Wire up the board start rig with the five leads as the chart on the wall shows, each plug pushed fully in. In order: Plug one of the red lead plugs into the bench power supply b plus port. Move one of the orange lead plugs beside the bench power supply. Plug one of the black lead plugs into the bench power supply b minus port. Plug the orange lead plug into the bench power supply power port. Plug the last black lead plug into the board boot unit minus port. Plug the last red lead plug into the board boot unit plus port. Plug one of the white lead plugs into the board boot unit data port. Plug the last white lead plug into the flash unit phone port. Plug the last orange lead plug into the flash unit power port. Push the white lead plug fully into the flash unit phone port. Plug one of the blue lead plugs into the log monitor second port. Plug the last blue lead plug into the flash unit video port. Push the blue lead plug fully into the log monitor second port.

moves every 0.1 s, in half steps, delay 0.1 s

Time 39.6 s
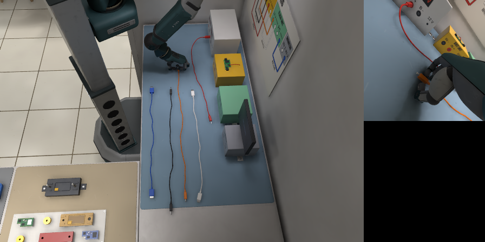C562 R496771466500600495600500503012t517527607i517566607m506544574e515644462

Ri500495500
Rt500502500i501495500
Ri501495500
Rt500502500i500495500
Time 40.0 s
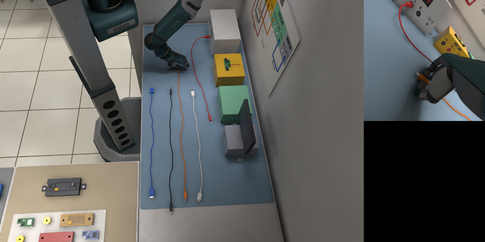C562 R497771466500600495600500503006t517532607i518562608m506544574e515644462

Rt500502500i500495500
Rt500503500i500495501
Rt500501500
Rt500500499i500498499
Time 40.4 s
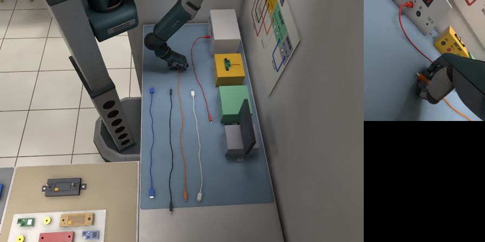C562 R497771466501600495600500503002t517534607i518558608m506544574e515644462

Rt501504496i501495496m500500497
Rt502509495i502492495
Rm500500497
Rt501510496i502491496m500500497
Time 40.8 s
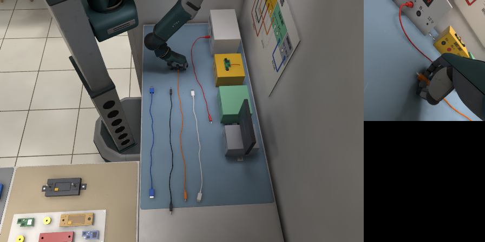C562 R496771466500600495600500503001t518535606i519557607m506544572e515644462

Rm500500497
Rm500500497
Rm500500497
R500498506500498500500
